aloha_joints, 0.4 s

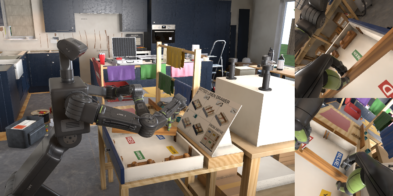R joints 71 19 -58 62 90 -79 -45, 567 -52 116, -9 0 -100, 16 99 -1, 39, tips 15 20 124, 24 74 125, 6 74 125, -10 40 66, -21 39 59. L joints 69 25 -67 106 81 -72 -29, 414 -31 137, 18 1 -98, 17 98 4, 2, tips 16 -37 125, 23 -54 125, 6 -55 124, -10 -43 56, -22 -42 50. Torso joints 372. Base. Camera -84 -1336 717, 36 89 -28, 93 -37 0
[1.199, 0.428, -1.172, 1.846, 1.420, -1.261, -0.500, 0.02, 0.016, -0.037, 0.125, 0.023, -0.054, 0.125, 0.006, -0.055, 0.124, -0.010, -0.043, 0.056, -0.022, -0.042, 0.050, 1.231, 0.332, -1.016, 1.074, 1.577, -1.381, -0.777, 0.41, 0.015, 0.020, 0.124, 0.024, 0.074, 0.125, 0.006, 0.074, 0.125, -0.010, 0.040, 0.066, -0.021, 0.039, 0.059, 0.372, 0.000, 0.000, 0.000]

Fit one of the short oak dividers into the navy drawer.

[1.199, 0.429, -1.172, 1.846, 1.419, -1.261, -0.500, 0.00, 0.017, -0.069, 0.109, 0.019, -0.035, 0.115, 0.006, -0.045, 0.119, -0.010, -0.044, 0.056, -0.021, -0.041, 0.051, 1.225, 0.330, -1.017, 1.071, 1.575, -1.376, -0.781, 0.42, 0.015, 0.019, 0.124, 0.024, 0.075, 0.125, 0.006, 0.075, 0.125, -0.010, 0.040, 0.067, -0.021, 0.039, 0.060, 0.372, 0.000, 0.000, 0.000]
